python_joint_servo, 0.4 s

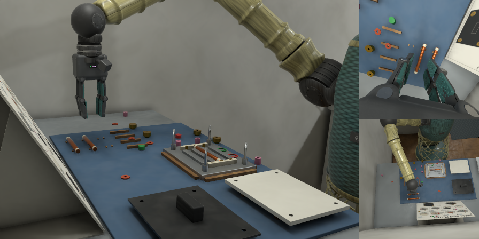R joints 144 34 17 86 -41 -68 -70, 801 -423 111, -1 1 -100, 99 -13 -1, 34. Torso joints 422. Base. Camera 1186 524 342, -56 -79 -24, -82 57 3
arm.servo_j([2.512, 0.592, 0.300, 1.508, -0.708, -1.185, -1.214])
arm.gripper.move(0.034)
torso.move(0.422)
base.move(0.000, 0.000, 0.000)

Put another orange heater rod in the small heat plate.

arm.servo_j([2.499, 0.592, 0.299, 1.478, -0.711, -1.189, -1.233])
